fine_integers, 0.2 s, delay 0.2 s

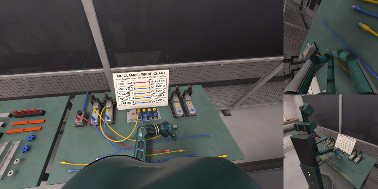R 210 -392 78, -27 -74 -62, 22 58 -79, 0, tips 0 -1 151, 10 6 152, -10 6 152. Base. Head -34 51. Camera 93 -43 809, 52 -35 -78, -56 -83 0
21016,-39160,7843,-4800,-26534,12896,0,0,-80,15128,998,576,15182,-1037,599,15164,0,0,0,-5929,8889

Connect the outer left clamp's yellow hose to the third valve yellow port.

24308,-39790,10712,-6066,-27843,10066,1357,0,1581,14016,-1355,-775,13480,1266,-753,13511,3,0,5,-5924,8890
